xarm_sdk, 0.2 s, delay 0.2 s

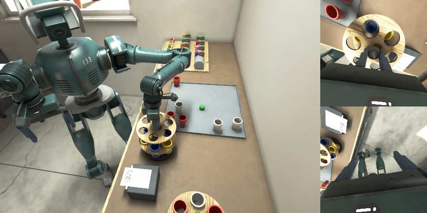R 398 -123 333, 0 0 -100, 0 -100 0, 110. L 424 225 184, -1 0 -100, 89 -46 -1, 31. Base. Camera 905 37 777, -66 30 -69, 46 88 -6
right.set_servo_cartesian([397.7, -123.5, 333.3, -180.0, 0.0, 0.0])
right.set_gripper_position(850)
left.set_servo_cartesian([423.8, 225.4, 184.3, -179.5, 0.0, 62.3])
left.set_gripper_position(241)
base.move(0.0, 0.0, 0.0)

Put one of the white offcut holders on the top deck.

left.set_gripper_position(326)
base.move(0.0, -0.1, 0.0)
